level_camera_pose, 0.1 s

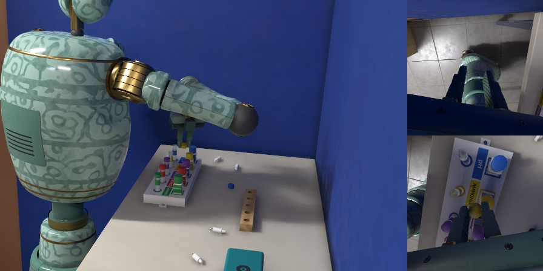R -36 608 1759, -8 97 22, 95 0 33, 21. L -326 555 2026, -1 100 0, 91 1 -42, 28. Base. Camera 731, 2 31 95, 100 -5 0
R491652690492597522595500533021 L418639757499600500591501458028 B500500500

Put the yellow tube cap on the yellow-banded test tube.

R482655693487596526590500543000
